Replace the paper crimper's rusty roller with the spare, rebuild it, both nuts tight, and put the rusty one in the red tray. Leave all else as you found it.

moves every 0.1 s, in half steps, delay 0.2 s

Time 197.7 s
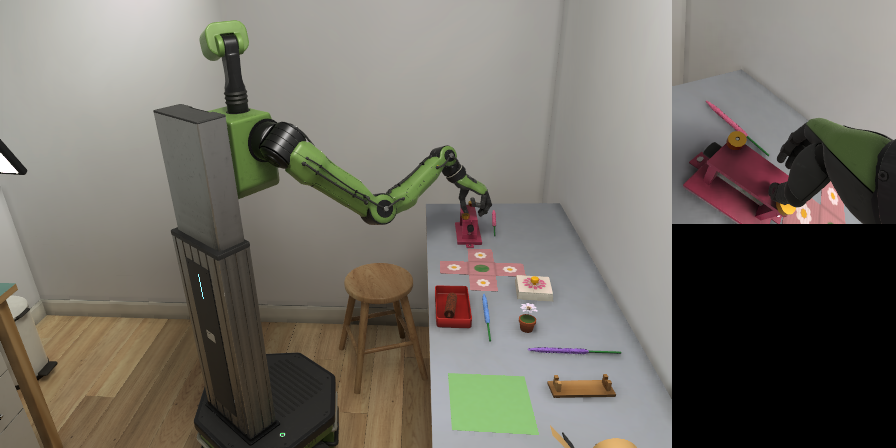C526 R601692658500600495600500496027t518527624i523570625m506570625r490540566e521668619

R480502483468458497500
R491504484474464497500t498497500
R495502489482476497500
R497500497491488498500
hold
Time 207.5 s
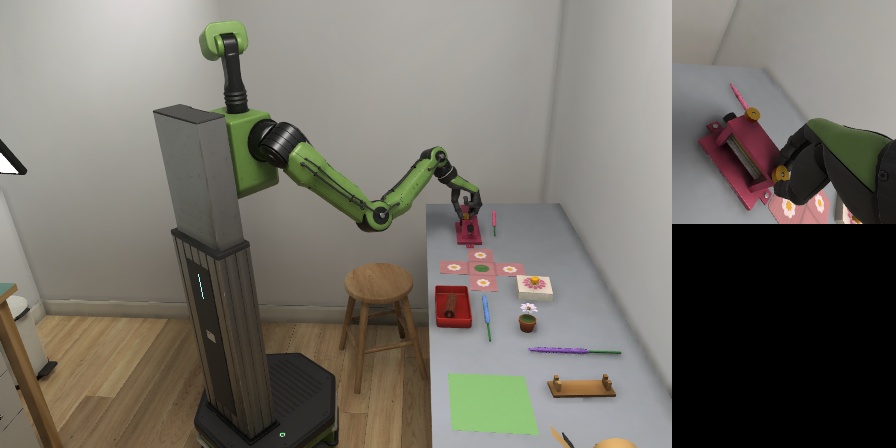C526 R596692654501599487600499504017t510530624i523560625m508563624r490540559e518671615

R499502496t513536483i496484493m497481491
Rt514535484i495483493r500501499
hold
R501502498502504499500
R501502496510516499500t516536484r499502499
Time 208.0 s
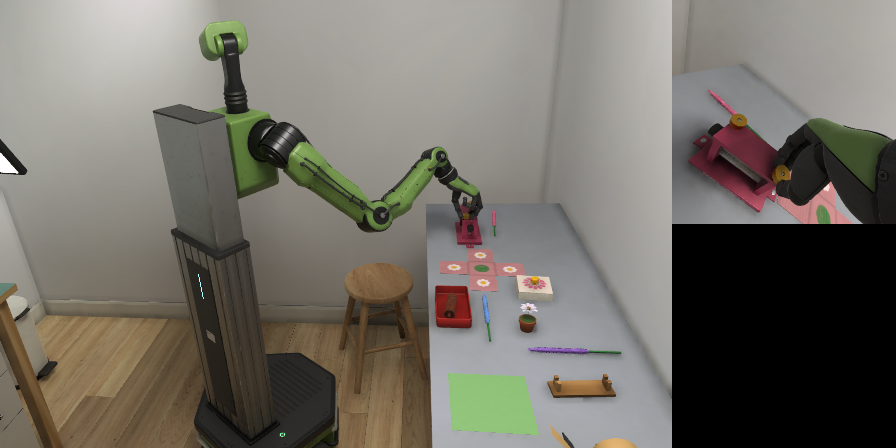C526 R596692654500600495599500489016t509531623i525560625m508563625r490542556e518671614

R500502492520532496500
R498502492526540495500
R497502490529542492500t517536483i496482492
R495502491532542487500
R495502491533540484500
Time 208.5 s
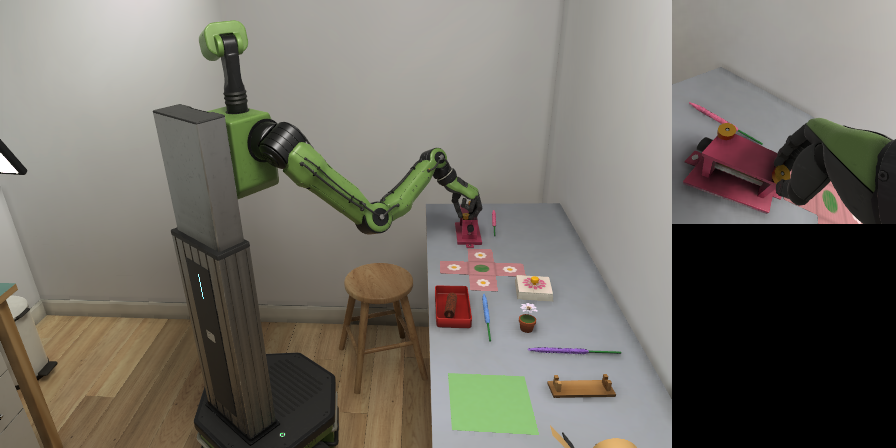C526 R596692653505599511594500465016t509531623i525560626m508563625r489544555e517672612

R496500495524526489500t519535483i494480492m497480491
R499500496511512495500
Ri493478490m499482491
Ri494475489m502490496
Rt513527489i496480492m502495497
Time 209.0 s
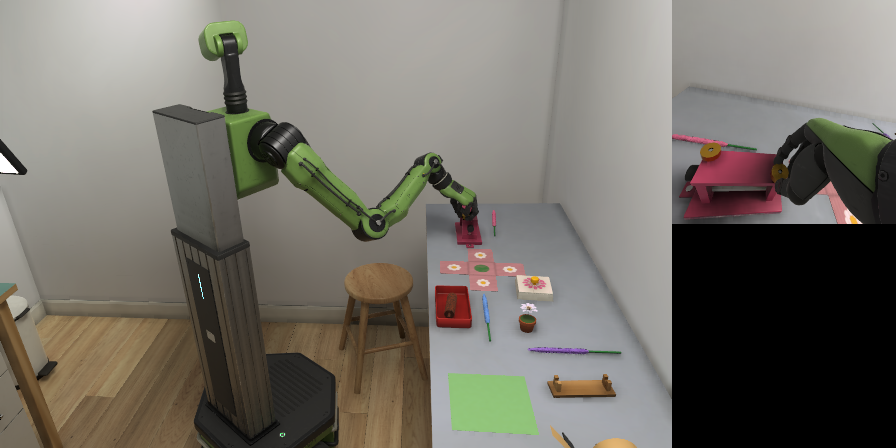C526 R595692652515596525585500448012t512532623i525564627m503556622r489544555e515674607

Rt504509497i498493498m500498499
R506496507t498499500i497501500m498501500
Rt499498500i498502500m498502500
R505498503t500497500i499503500m499503500
Rt501496500i499504500m499505501
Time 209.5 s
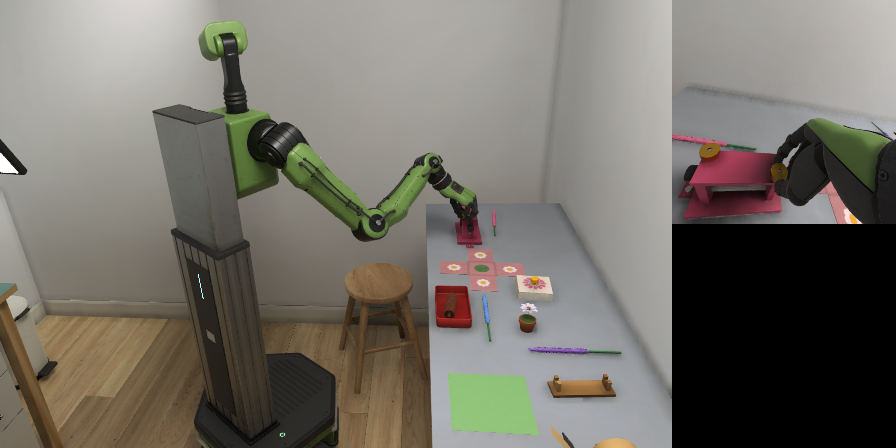C526 R595692653515596525585500448016t511530623i527565627m502557622r489544555e515674607

Rt503489500i499511499m500515502r500498504
Rt503490501i498508499m502518502r500499505
Rt502494501i498504499m503513502r501499505
Rt501499501m504503501r501499505
Rr500499505
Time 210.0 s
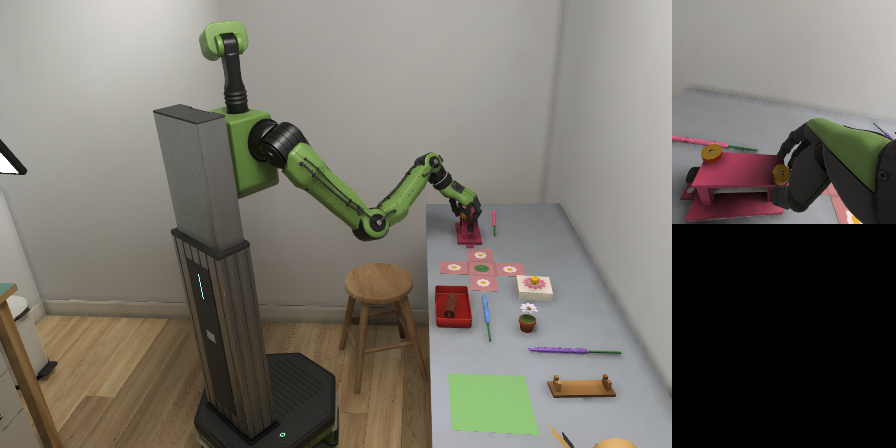C526 R596692653516596525585500448041t514519624i524575626m504576625r490542560e515674607

Ri500499500m501497500r500499504
Rr500499503
hold
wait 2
R503500503478476511500
R506500507460452520500
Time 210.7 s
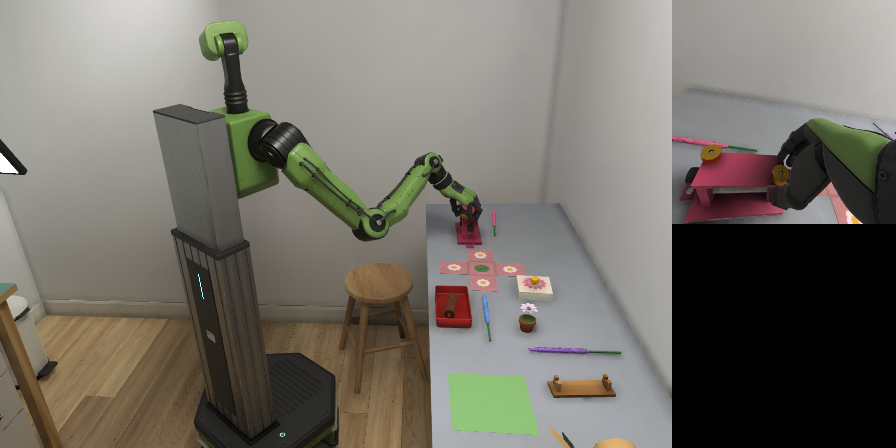C526 R596692653516596525585500448039t515520625i524573625m506573625r490540566e515674607

R505498511454440520500
R501500510458440512500
R500498506462438505500
R498498507463438500500
R498498507464438498500
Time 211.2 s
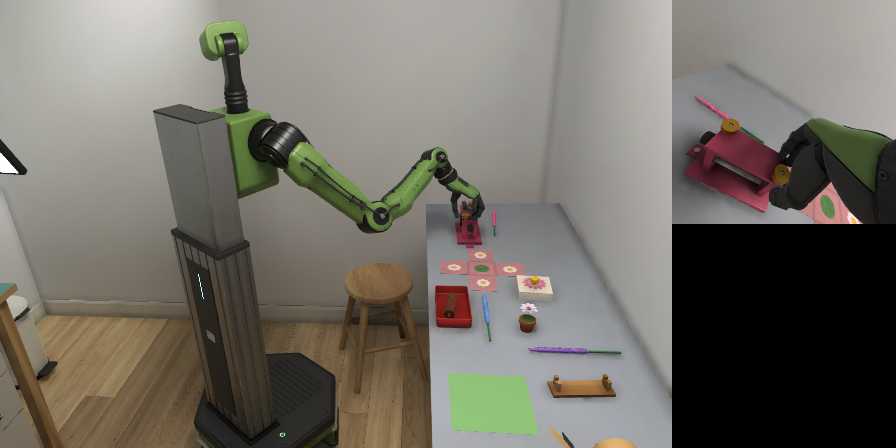C526 R596692654500600495599500488039t515520625i524573625m506573625r490540566e518671614

R496500507465444495500
R497500505478464496500
hold
hold
R501502502500500500500
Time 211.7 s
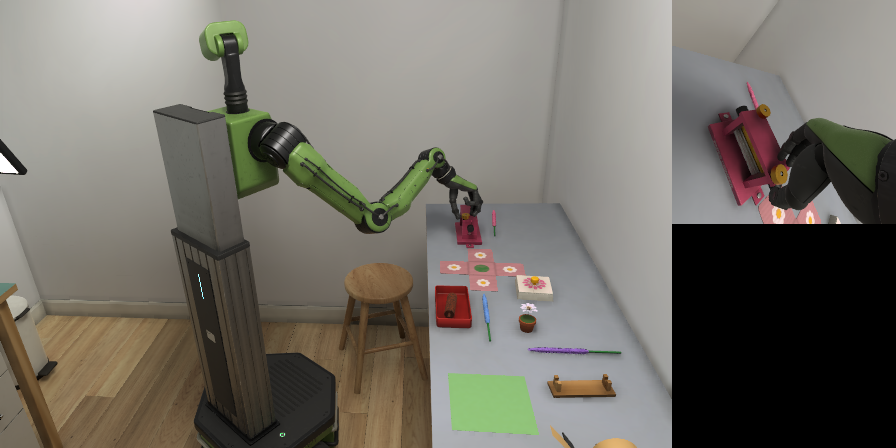C526 R596692654509595471595500531039t515520625i524573625m506573625r490540566e517672614

hold
Rt500505500i500496500m501496500
Ri500495500m501495500
Rt500505500i500495500m500495500
Rt500505500i500495500m500495500
Rt500505500i500495500m500495500
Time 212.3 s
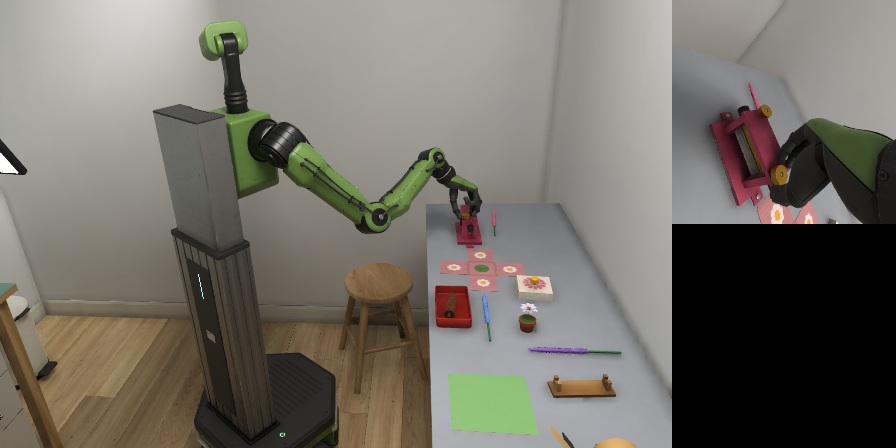C526 R596692654510595471595500532029t515524625i524569625m507569625r490540566e517672615

Rt500505500i500494500m500495500
Rt500500499i500494500m500495500
Ri500494500m500499500
Rt501508498i500496499m500496498
R498502499t502524493i499491496m499490495r500500497
Rt504536486i497485494m499485493
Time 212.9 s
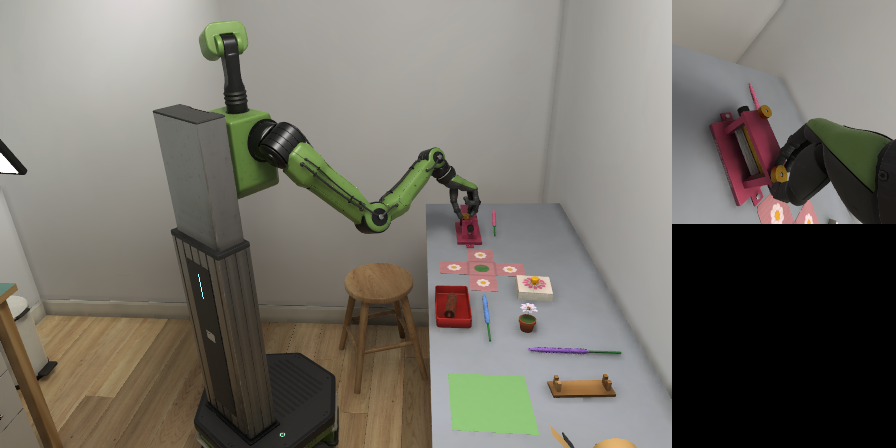C526 R596692654510595471595500532021t515527624i524562626m507563626r490540566e517672615

Rt505537484i497482493m499483492r500500497
R500500500502502499500r500500497
R501500498509516502500t504529488i498485494m499485493r500500497
R503500497518532505500r500500497
R503500497523540506500t504527490i497486495m499486494r500500497
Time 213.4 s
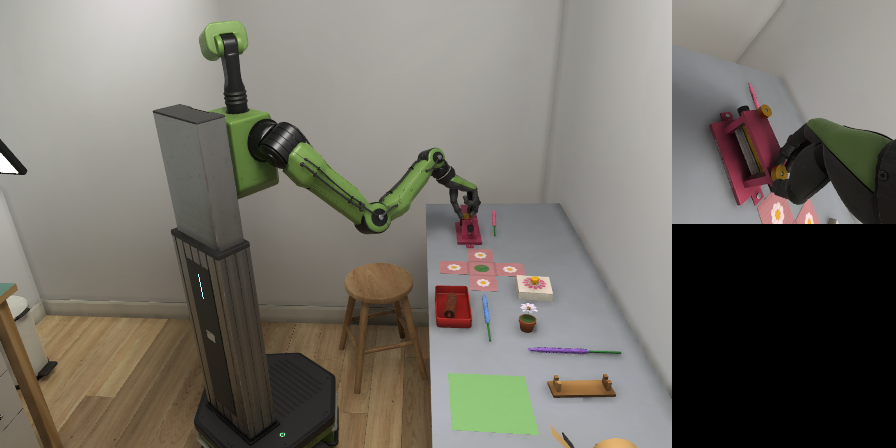C526 R596692654508596473596500528017t514531624i524563625m506563625r490540561e517672614

R503500495524540503500
R502500493523540502500t508531487i497485494m500485493r500501497
R502500493523538500500t510534485i497483494m500483492
R500500494515526500500t511536484m500482492
Rt513536484i496484494r500501499
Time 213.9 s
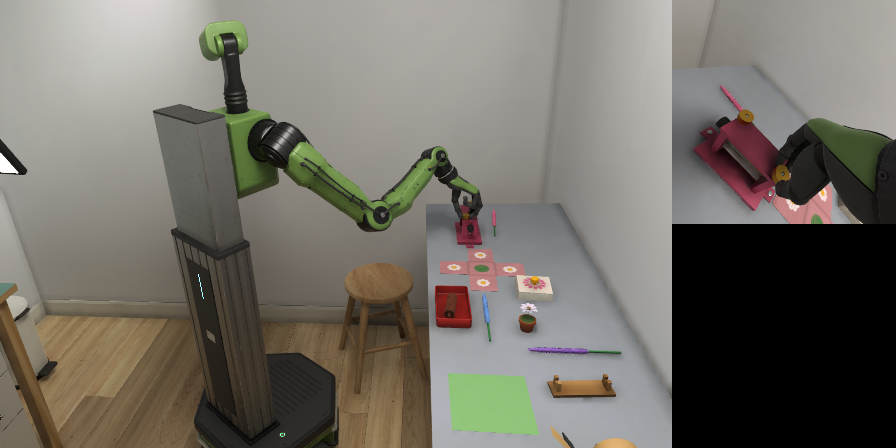C526 R596692654499600492600500493016t509531624i525561625m506563625r490541557e519671615

Ri496484493m499481491
hold
R501502496502504499500
R500502494510516497500
R500500492520532496500t513535483i496483493r500501500
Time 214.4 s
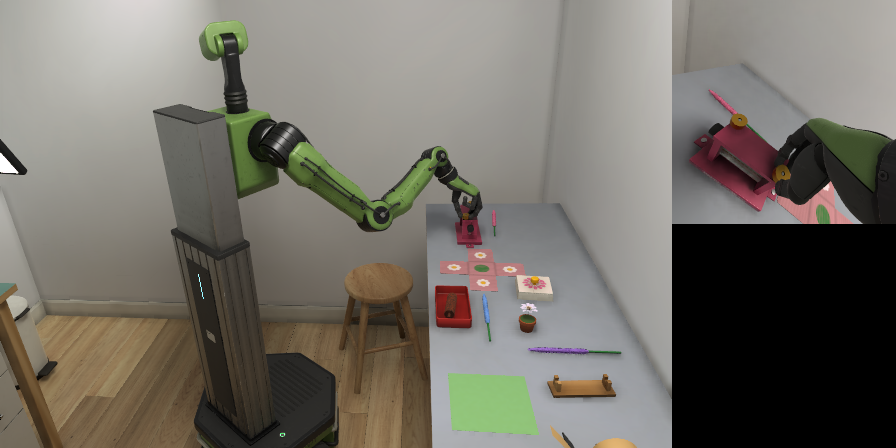C526 R596692654499600495599500488015t511531624i525561625m503562625r490542556e518671614

R500500492525540493500
R499500490528542490500
R497500490532542487500t514535484i495482492m502483492
R498500492533540484500
R499500496522526489500t515534484i495479491m501485493
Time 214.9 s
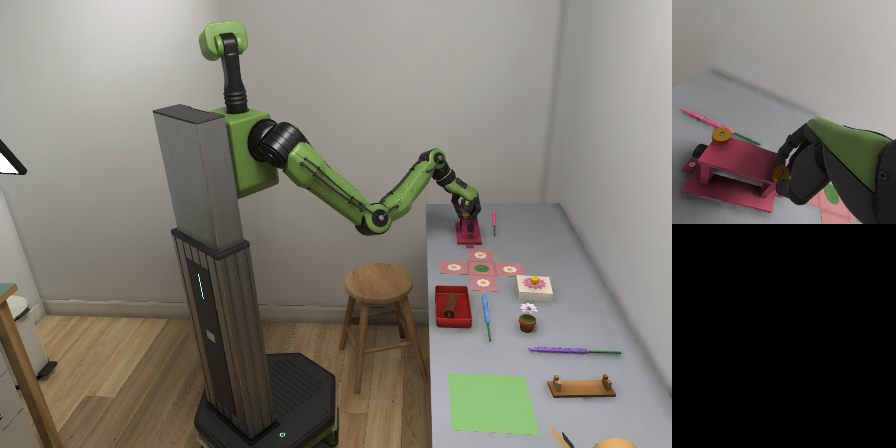C526 R595692653508598517591500458014t510532623i525562625m504560624r490543556e517673610

hold
R502500501501502498500
Rt516534483i495478490
hold
R503498503t513527489i496482493m501490495
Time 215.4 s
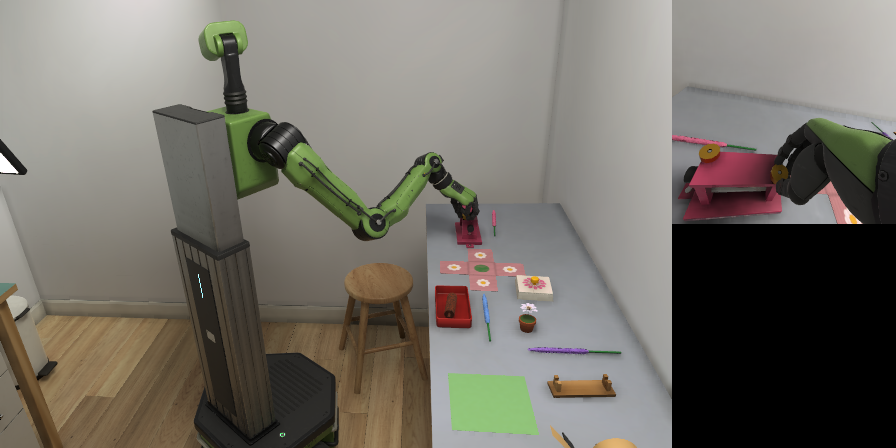C526 R595692653515596525585500447014t510532623i524563625m505559624r490543556e515674607

R502498501t505509498i500493498m500497499
Rt500499500i501500500m500501500
Rt500498500i501502500m499501500
Rt501497500i500503500m500503500
Rt501497500i500504500m500504500
Rt504489501i499509500m501512501r500498504
Rt506489501i499507500m501512501r500497506
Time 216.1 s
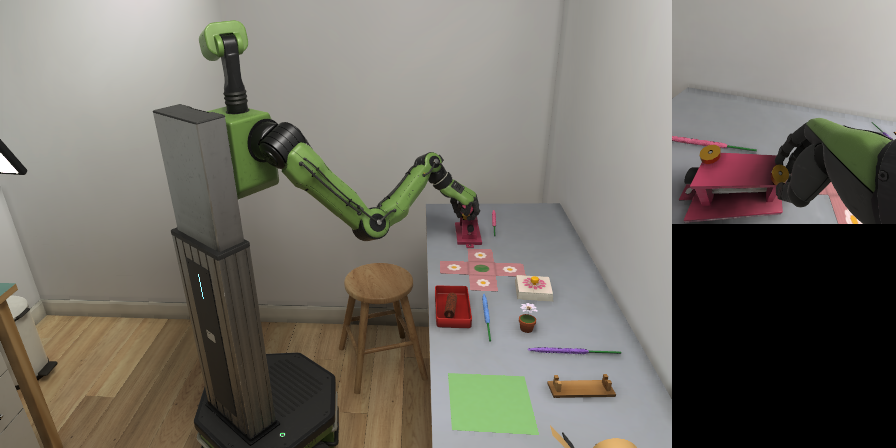C526 R595692653515596525585500447022t509528623i525567626m504563624r490543556e515674607

Rt504494501m501507501r500497507
Rt502499500r500499506
Rt501501500
Rm501500500
hold
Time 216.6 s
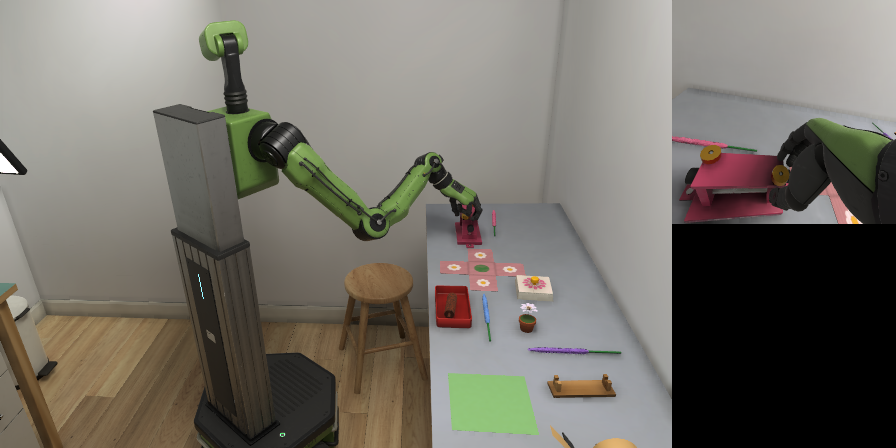C526 R596692653515596525585500448039t515520624i524573626m506574625r490540565e515674607

Rr500500501
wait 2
R501478502498500501500
R501458504495498504500
R505458511489488505500
R507476519486480508500
R511492524484472509500
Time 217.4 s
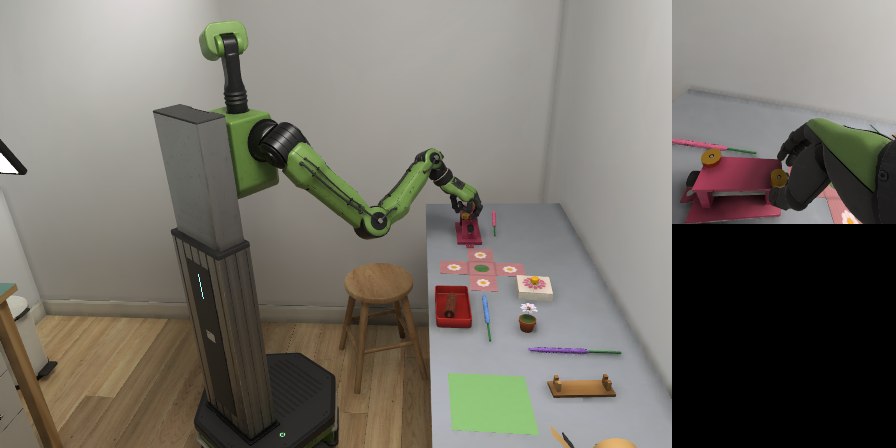C526 R596687653514596523586500449039t515520624i524574626m507574625r490540566e518672610

R514496527483470507500
R512500528483468507500
R512498528485466504500
R510500528484466503500
R510500528484466503500
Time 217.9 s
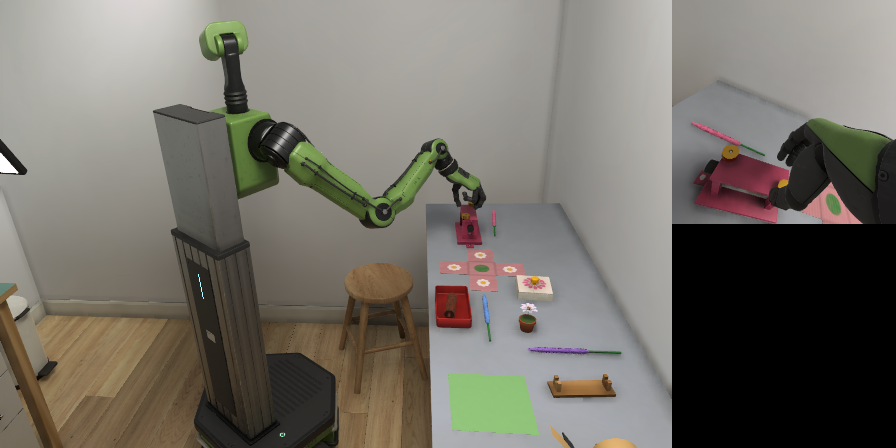C526 R598685659503599510596500472039t515520624i524574626m507574625r490540566e521668618

R512500528484466503500
R512498528485466500500
R510500528485466500500
R510500526485466498500
R508500527485466498500
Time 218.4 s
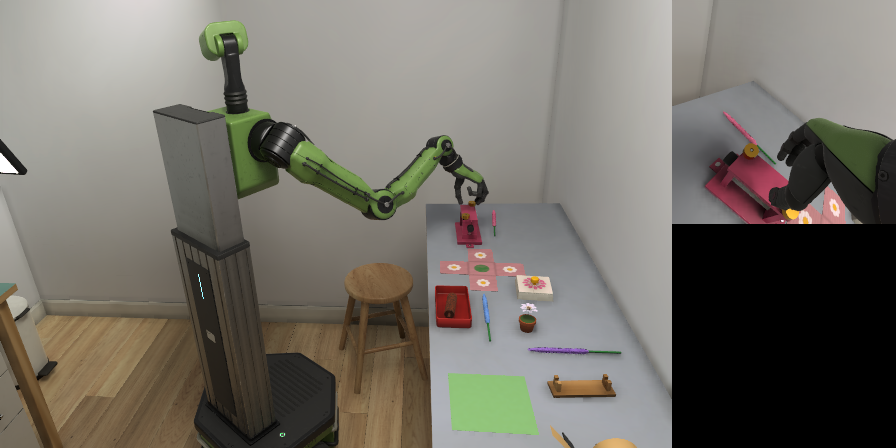C526 R601685666500600496600500503039t515520624i524574626m507574625r490540566e523665626

R508500527484466496500
R508500529484466496500
R508500529486466494500
R508502527486468494500
R508502527486468494500
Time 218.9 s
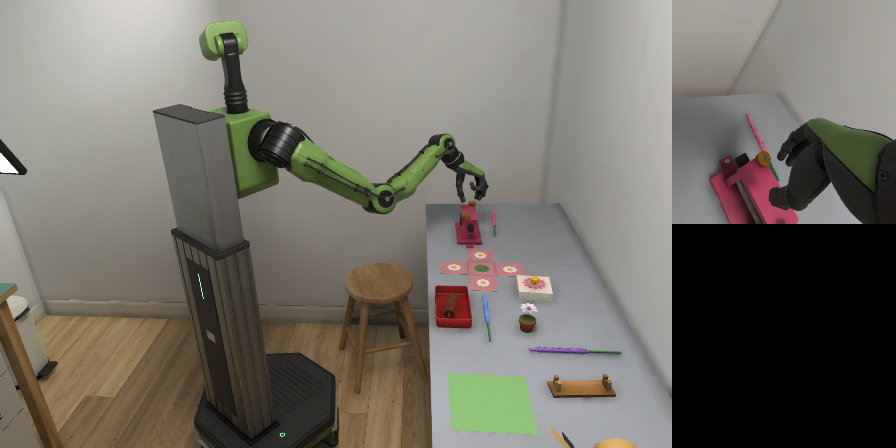C526 R604685672505598483594501533039t515520624i524574626m507574625r490540566e523663631

R507506525486470494500
R507512523488474493500
R504528513492484494500
R502542506497492497500
R498534501
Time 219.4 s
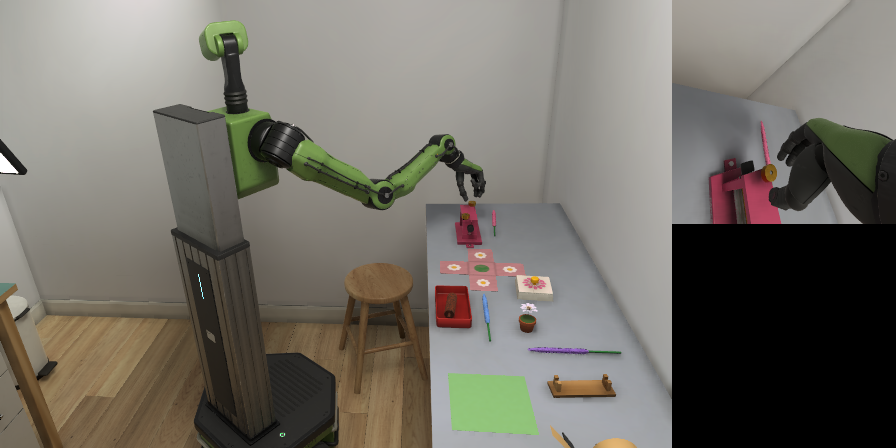C526 R606687678517595474583501556039t515520624i524574626m507574625r490540566e522662635

hold
R501500502
hold
hold
hold
Rt500505500i500494500m500495500
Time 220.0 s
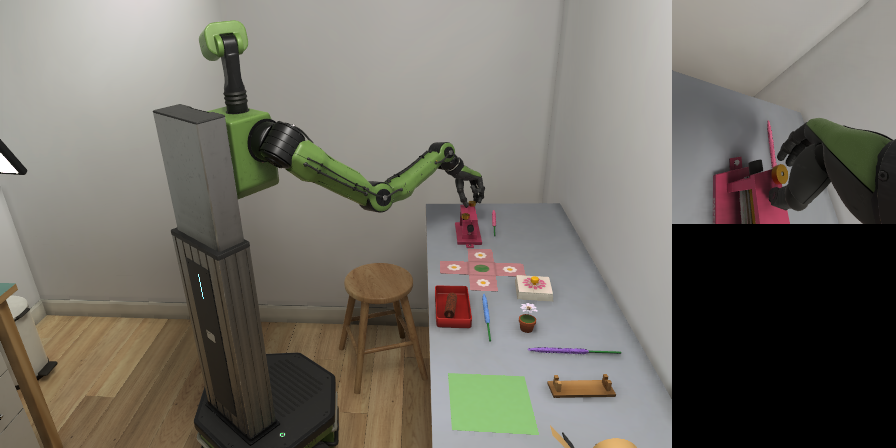C526 R606692678518595474582500558039t515520624i524574626m507574625r490540566e521664635

hold
Ri500494500m500495500
Rt500504500i500493500m500495500
Rt500504500i500494500m500495500
Rt500504500i499493500m500495500
Rt500504500i499498499m500495500
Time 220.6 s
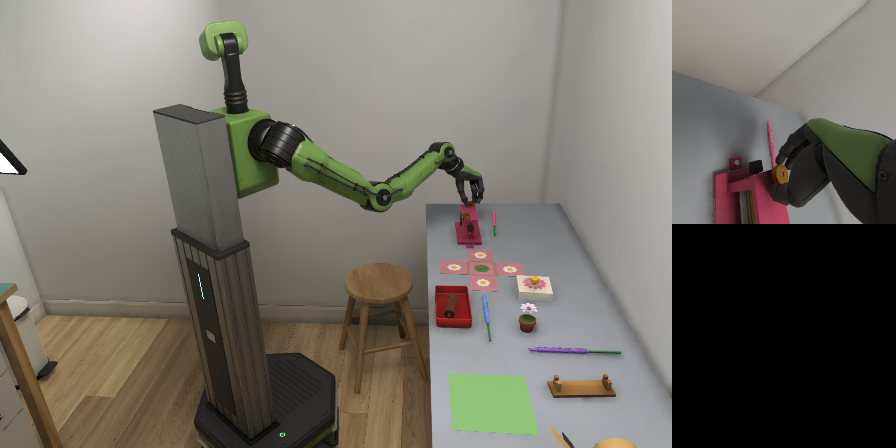C526 R606692678518595474582500558024t515526624i524564626m507566625r490540566e521664635

Rt500499500m500497500
Rt501514496i499490497m499493497r500500499
Rt503528490i498483495m499487494r500500497
Rt503530488i497482494m499486493
Rt503527490i497484494m500488494r500500497
R499500498505510503500r500500497
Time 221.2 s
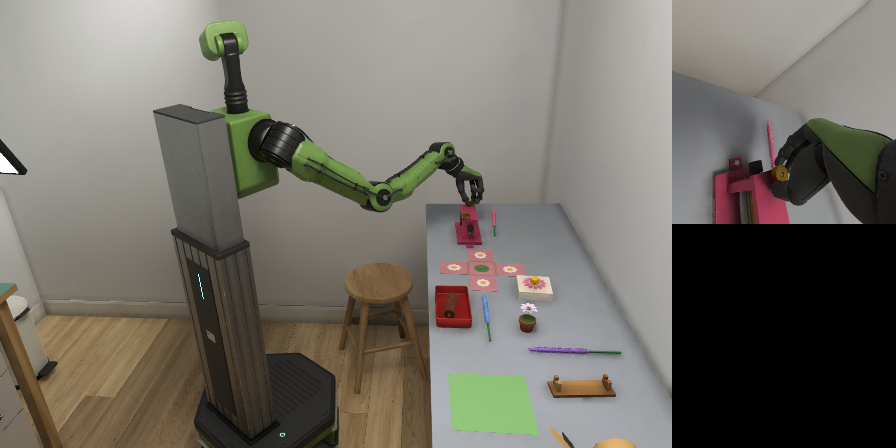C526 R606692678518595474582500558018t515529624i525561626m506562625r490540564e521664635

R501498498515526508500r500500497
R503498495522538512500t504529489i496484494m499487494r500500497
R503500495524542512500t505532486i496482493m499485493r500501497
R502500493526540509500t506529489i497484494m499486494
R502500493525540507500t508532486i497483493m499484493r500501498
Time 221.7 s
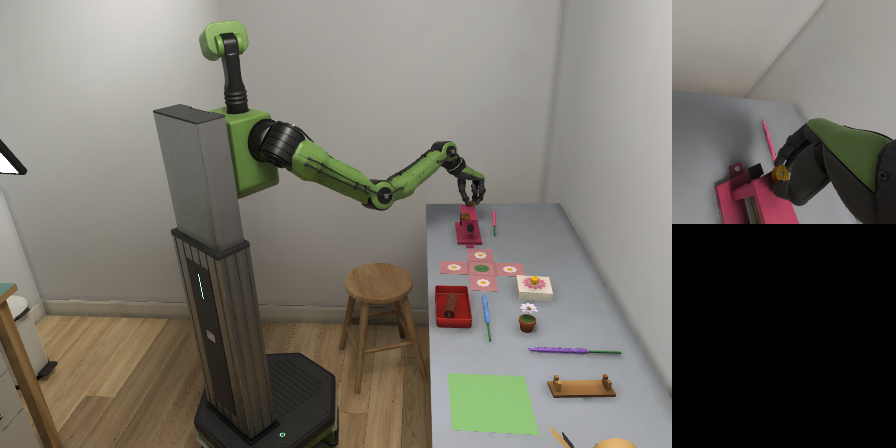C526 R606692678506599485592500538017t512530624i524561625m507563625r490540559e523662635

R502500493521532507500t510535483i496482492m498482491r500501498
R501500496509518504500t511537483i495481492m498481491
Rt512536483r500501499
Rr500501499
Rt513535483i494480491
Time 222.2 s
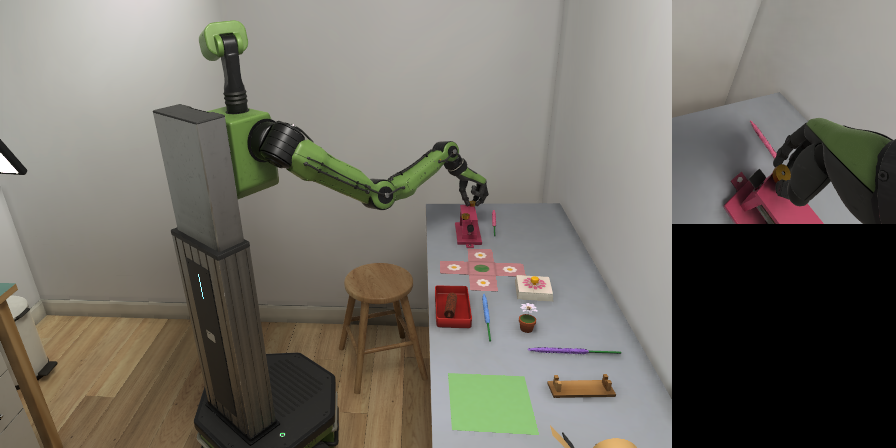C526 R606692678500600498599500517014t510531623i526559625m503562624r490542556e523662634

R501498496506508500500
R501498496515524502500
R500498494525536501500
R500498492529542500500
R499498490530542497500t515535483i494480491
R499498490534542496500
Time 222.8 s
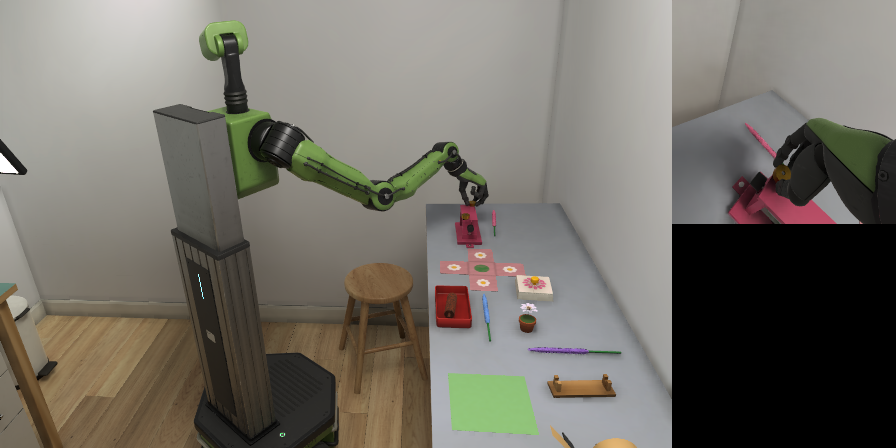C526 R606692678500600510600500500014t509532623i526559625m503562625r490543556e522664632

R497498490528534496500t517535483i493479490m502481491
R499498496516518497500i492477489m502483491
R499500498
Rt518535483m502486493
Ri491473486m502492496
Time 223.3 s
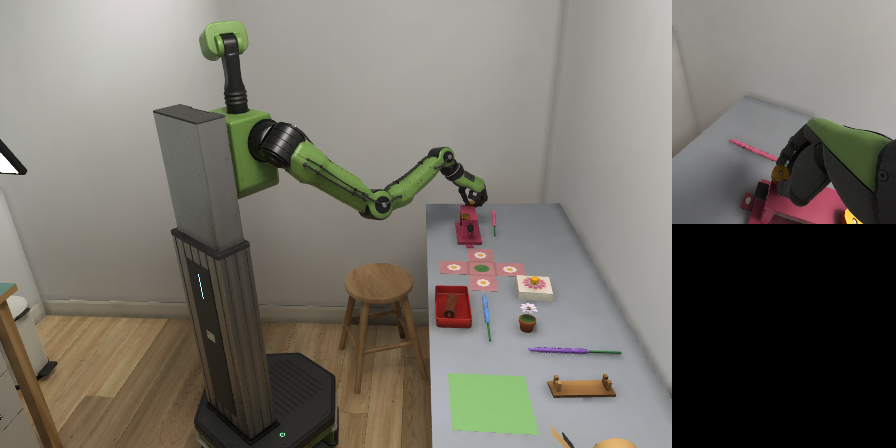C526 R606692677508595529597500474013t510532623i526562626m504558623r490543556e520668627

Rt507519494i492486495m500497499
R501496510t498500500i499500500m499501500
Rt499499500i502500500m499502500
Rt500497500i502501500m499503500
Rt501497499i501503499m499504500
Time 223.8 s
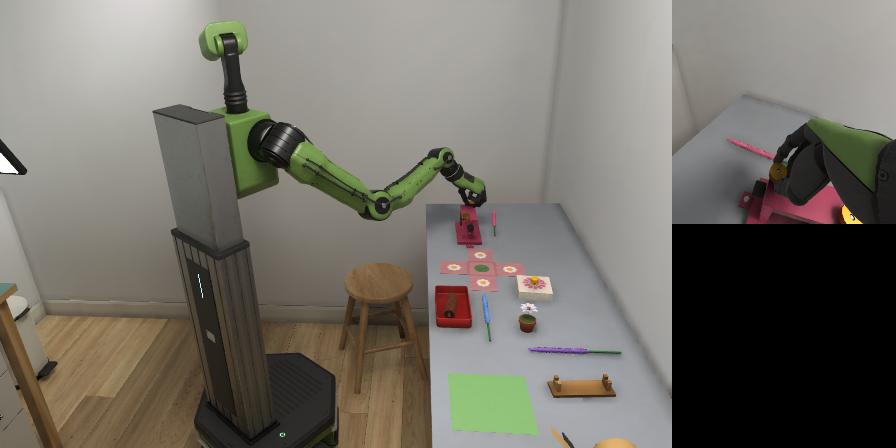C526 R606692676507595529596501473014t511531623i528563626m504556622r490543556e520668627

R502496506t502493500i499509499m500510501r500499502
R501498504t503489501i498511499m501517502r500499505
Rt503493501i497507500m502518502r500499505
Ri496502500m503507502r500499506
Rm502500501r500499505
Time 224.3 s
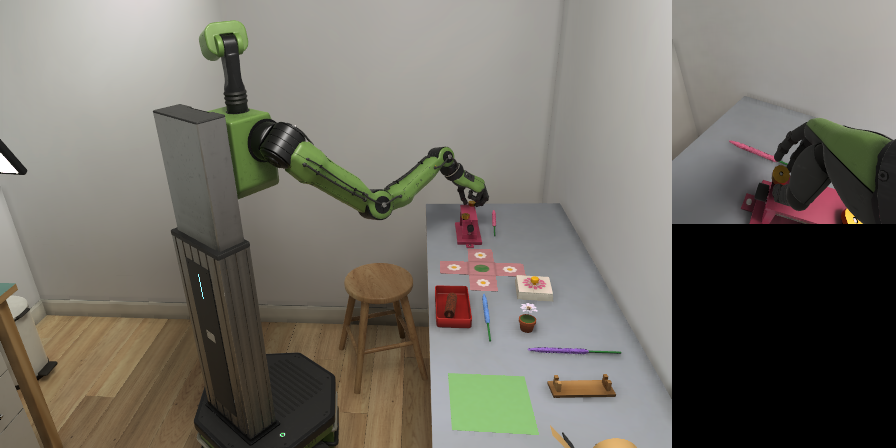C526 R607692677508595530596500474036t513521624i528573625m504571624r490542559e520667628

Rr500499504
Rt500500501i499500500
Rr500500501
Rr500500501
hold
